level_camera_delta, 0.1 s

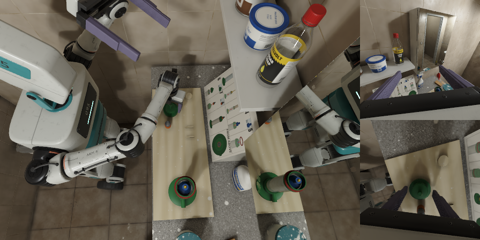R -15 994 472, 0 100 0, 94 0 -33, 85. L -55 379 357, 82 32 -47, -43 -19 -88, 128. Base. Camera 1048, 3 93 37, 100 -3 0

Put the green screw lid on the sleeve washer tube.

R500508500500500500500 L500500500 B500500500
